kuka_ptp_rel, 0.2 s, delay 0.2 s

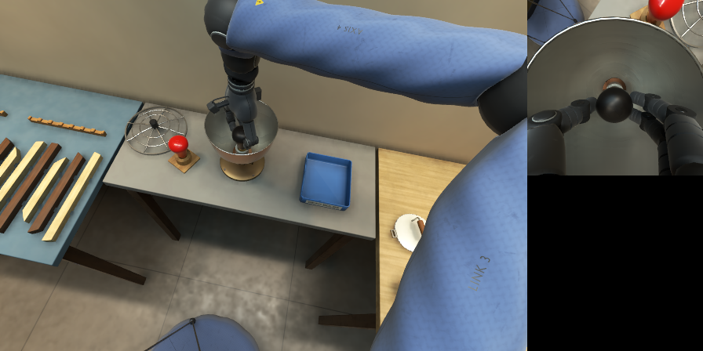R joints 115 20 -107 101 -77 21 135, 744 -4 156, 0 0 -100, 81 58 0, 48, tips 0 -39 176, 15 33 178, -15 31 178. Torso joints 538. Base. Camera 289 -118 779, 47 4 -88, 19 -98 6

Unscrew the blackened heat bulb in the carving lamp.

PTP_REL {A1 1.44, A2 -0.19, A3 -1.92, A4 0.42, A5 2.27, A6 0.96, A7 -20.23}
GRIP(33.0)
